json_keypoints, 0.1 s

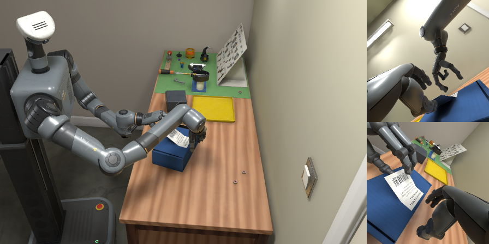R 661 -112 912, -3 -7 -100, 42 91 -7, 61, tips 17 8 123, 27 87 125, 6 86 125, -13 40 67. L 560 -28 943, 80 -16 -58, -57 12 -81, 38, tips 18 -17 122, 26 -72 125, 6 -72 125, -13 -40 67. Base. Camera 436 -1217 1893, 12 79 -61, 99 -13 3
{"right": {"points": [664.3, -103.6, 1031.6, 643.9, -148.4, 914.8, 677.8, -74.6, 908.9], "thumb": [16.9, 8.4, 123.5], "index": [27.2, 86.7, 124.6], "middle": [5.6, 85.8, 124.9], "ring": [-13.1, 40.2, 66.7]}, "left": {"points": [464.8, -8.3, 1012.7, 543.8, -24.4, 919.3, 576.7, -31.3, 966.1], "thumb": [17.8, -17.5, 122.4], "index": [25.8, -71.8, 124.7], "middle": [5.6, -71.6, 124.7], "ring": [-13.1, -40.0, 66.7]}, "base": [0.0, 0.0, 0.000]}

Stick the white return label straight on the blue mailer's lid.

{"right": {"points": [644.8, -100.2, 1027.3, 624.5, -144.6, 910.6, 658.0, -72.2, 904.6], "thumb": [17.0, 8.5, 123.5], "index": [27.2, 85.6, 124.6], "middle": [5.6, 85.4, 124.9], "ring": [-12.9, 39.6, 67.5]}, "left": {"points": [459.2, 14.3, 1030.6, 534.5, -0.1, 934.4, 567.9, -7.0, 976.9], "thumb": [16.8, -20.3, 123.2], "index": [25.4, -71.9, 124.7], "middle": [5.6, -71.7, 124.7], "ring": [-13.1, -40.0, 66.8]}}
